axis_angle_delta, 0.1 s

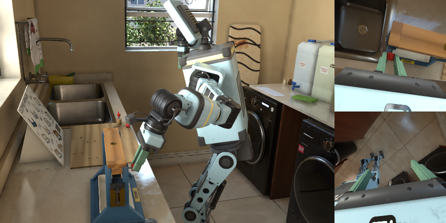R 248 -376 294, 0 0 -100, 0 -100 0, 110. L 124 850 205, 38 19 -91, 46 -89 1, 21. Base. Camera -174 1678 666, 23 -92 -31, -97 -25 3

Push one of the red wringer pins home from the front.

right position: 0.0 0.0 0.0; rotation: -0.13 0.98 0.11 0.1
left position: 0.7 0.4 0.0; rotation: 0.83 -0.53 0.17 0.2; gripper: 0.0
base: 0.0 0.0 0.0
